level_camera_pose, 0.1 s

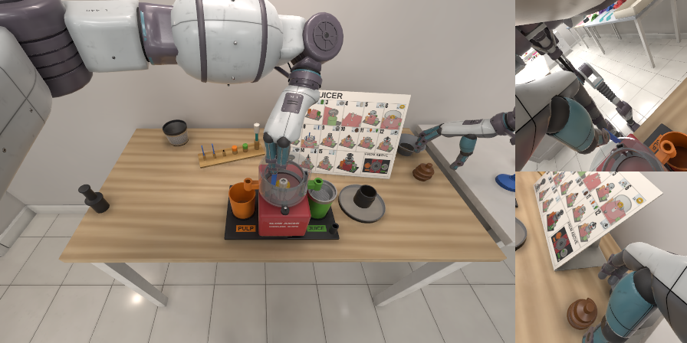R 626 537 558, -2 100 0, -64 -1 77, 95, tips 21 0 153, 34 115 155, 9 116 155. L 43 361 346, -4 99 -9, 31 10 94, 0, tips 21 -48 153, 25 -67 155, 8 -55 79. Base. Head 0 48. Camera 642, 0 74 67, 100 0 0
R657634389498600500436499577095t500500500i500500500m500500500 L511590336496599491531510594000t500500500i500500500m500500500 B500500500 E500500

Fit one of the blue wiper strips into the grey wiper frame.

L511591336t502492498i501508498m500499499
